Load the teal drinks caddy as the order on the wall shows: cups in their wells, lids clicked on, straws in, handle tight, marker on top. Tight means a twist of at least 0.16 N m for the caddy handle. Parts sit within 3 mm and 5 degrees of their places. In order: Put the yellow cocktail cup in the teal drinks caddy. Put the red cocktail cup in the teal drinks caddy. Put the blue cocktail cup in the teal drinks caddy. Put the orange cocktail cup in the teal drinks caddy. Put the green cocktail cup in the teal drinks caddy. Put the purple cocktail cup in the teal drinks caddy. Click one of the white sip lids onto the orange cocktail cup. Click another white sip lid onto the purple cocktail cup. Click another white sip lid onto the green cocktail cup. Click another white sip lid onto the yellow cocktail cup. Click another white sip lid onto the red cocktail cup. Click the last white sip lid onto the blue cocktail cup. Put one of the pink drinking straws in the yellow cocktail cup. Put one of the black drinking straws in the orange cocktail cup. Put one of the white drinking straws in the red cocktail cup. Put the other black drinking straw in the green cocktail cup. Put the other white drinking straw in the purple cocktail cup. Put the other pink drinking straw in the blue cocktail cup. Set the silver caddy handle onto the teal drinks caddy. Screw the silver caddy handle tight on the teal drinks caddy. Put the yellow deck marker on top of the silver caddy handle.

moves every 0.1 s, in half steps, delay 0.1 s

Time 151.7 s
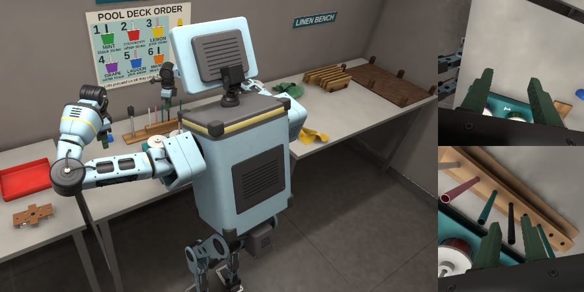C539 R452736606500600500510500600026e528677594 L402706491500600500438500579046e401679419

hold
hold
hold
R498498501
R498486501
R499470498
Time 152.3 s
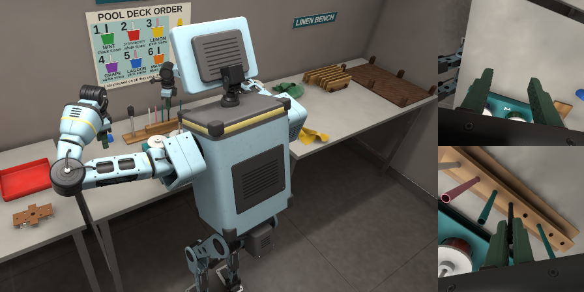C539 R452736606500600500510500600007e528677594 L402706491500600500438500579046e401679419

R501444497
R500426493
R496422470500502500500
R493430441
R491444419e495460484
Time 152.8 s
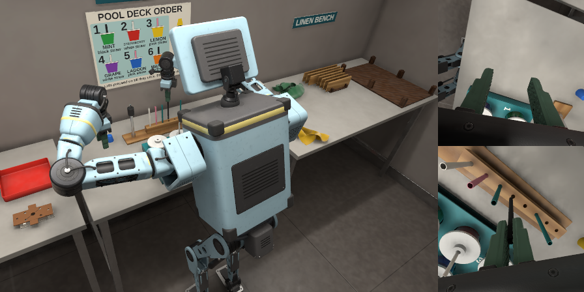C539 R451721603500600500510500599007e528670593 L402706491500600500438500579046e401679419

R490458406e493462481
R488470400e487470478
R489476397498502501500e482480478
R488478395e484478474
R488484400
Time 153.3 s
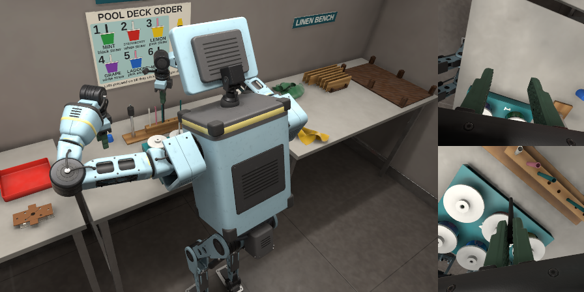C539 R449710577500600500511500599007e525661587 L402706491500600500438500579046e401679419

R489490401
R490492410
R494500436
R496506463
R498506485
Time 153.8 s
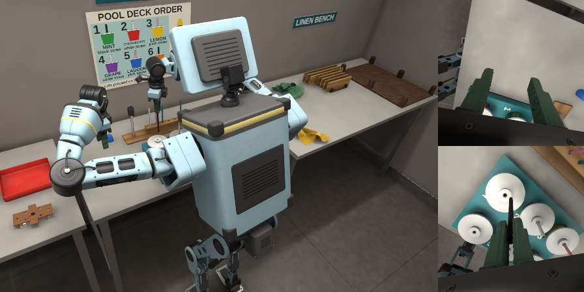C539 R447707553500600500511500599007e519657579 L402706491500600500438500579046e401679419

R500502496
hold
R500500500500502500500
hold
hold
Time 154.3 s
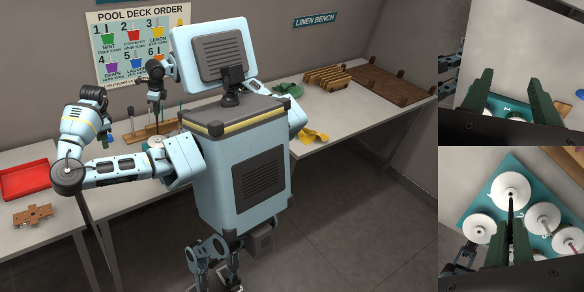C539 R446708551500600500512500599007e518658579 L402706491500600500438500579046e401679419

R498514501
R497530499e498506501
R499536498
R500532500
R500530500
